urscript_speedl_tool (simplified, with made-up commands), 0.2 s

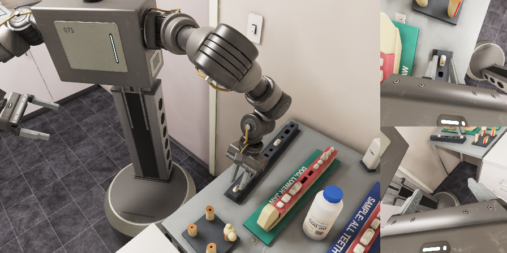R -451 512 624, 84 52 15, 8 15 -99, 110. L 114 698 514, -24 94 -23, -70 0 72, 28. Base. Camera 764, -3 66 75, 100 5 0

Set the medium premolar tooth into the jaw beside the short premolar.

right: speedl(in_tool([0.000, 0.000, 0.000, 0.00, 0.00, 0.00]), a=5)
right: rq_move(0)
left: speedl(in_tool([-0.021, -0.003, 0.061, -0.02, 0.01, -0.05]), a=5)
left: rq_move(190)
set_base([0.000, 0.000, 0.00])
